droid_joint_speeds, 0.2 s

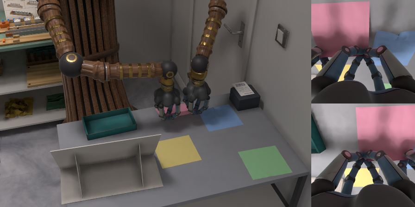R joints 12 68 -92 82 71 -85 40, 658 91 59, -5 1 -100, 86 51 -4, 7, tips 0 -10 178, 10 1 177, -1 16 176, -11 3 177. L joints 37 93 -123 92 95 -59 -8, 694 233 59, -5 1 -100, -51 86 3, 4, tips 0 12 177, 11 2 175, -1 -12 177, -12 -1 177. Torso joints 348. Base. Camera 1887 -675 1296, -68 39 -62, 50 86 -1

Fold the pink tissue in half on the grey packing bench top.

[0.04, 0.02, -0.28, 0.50, -0.65, 0.04, 0.58, 1.00, 0.000, 0.006, -0.005, 0.000, 0.000, 0.000, 0.000, 0.000, 0.000, 0.000, 0.000, 0.000, 0.27, 0.10, -0.16, 0.63, -0.91, 0.61, 0.76, 1.00, 0.000, 0.000, 0.000, 0.000, 0.000, 0.000, 0.000, 0.000, 0.000, 0.000, 0.000, 0.000, 0.005, 0.000, 0.000, 0.00]
